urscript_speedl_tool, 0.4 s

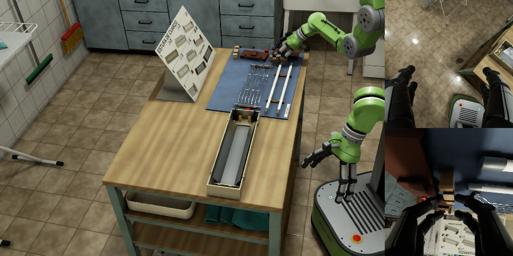R 290 1189 1881, -67 70 25, -25 10 -96, 21, tips 18 -18 147, 18 19 147, -18 19 147, -18 -19 147. L 278 972 856, -40 90 -18, -43 -1 90, 126, tips 18 74 147, 18 -74 147, -18 -74 147, -18 74 147. Base. Camera 1246, -7 65 75, 99 10 0

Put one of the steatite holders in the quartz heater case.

speedl(in_tool([0.003, 0.002, 0.003, 0.00, 0.00, 0.00]), a=5) # right
rq_move(249) # right
set_thumb([0.000, 0.017, -0.004]) # right
set_index([0.000, -0.023, -0.007]) # right
set_middle([0.000, -0.023, -0.007]) # right
set_ring([0.000, 0.026, -0.007]) # right
speedl(in_tool([0.000, 0.000, 0.000, 0.00, 0.00, 0.00]), a=5) # left
rq_move(0) # left
set_thumb([0.000, 0.000, 0.000]) # left
set_index([0.000, 0.000, 0.000]) # left
set_middle([0.000, 0.000, 0.000]) # left
set_ring([0.000, 0.000, 0.000]) # left
set_base([0.000, 0.000, 0.000])
